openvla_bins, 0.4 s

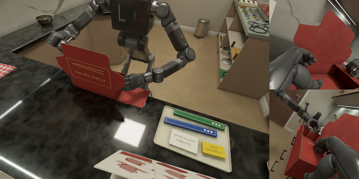R -311 -139 891, 32 81 48, 78 6 -62, 73, tips 15 4 124, 22 92 125, 4 90 125, -12 91 121, -27 90 109. L -86 -56 806, -93 0 36, 34 -38 86, 50, tips 15 -14 124, 21 -79 126, 4 -80 125, -13 -80 122, -27 -81 110. Base. Camera 621, 4 -71 -71

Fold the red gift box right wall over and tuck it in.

128 128 128 128 128 128 185 128 130 128 127 124 128 129 126 128 128 126 128 128 125 129 128 128 128 128 128 128 143 128 128 128 128 128 128 128 128 128 128 128 128 127 128 127 128 128 128
